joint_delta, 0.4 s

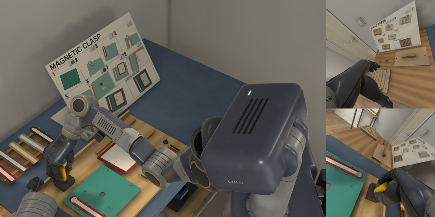R joints 52 47 -16 55 54 -94 -78, 516 -448 58, 5 7 -100, 70 71 9, 10, tips 16 32 125, 24 58 126, 6 57 125, -11 43 56, -22 42 51. L joints -53 64 30 81 -45 -98 6, 547 -42 268, 0 0 -100, -100 0 0, 96, tips 15 12 123, 21 -106 124, 4 -106 125, -13 -107 122, -28 -104 102. Torso joints 582. Base. Camera 206 420 1167, 0 -73 -69, -100 0 0

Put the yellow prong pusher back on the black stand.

R500500500500500500500505t500497500i500503500m500503500r500500500l500500500
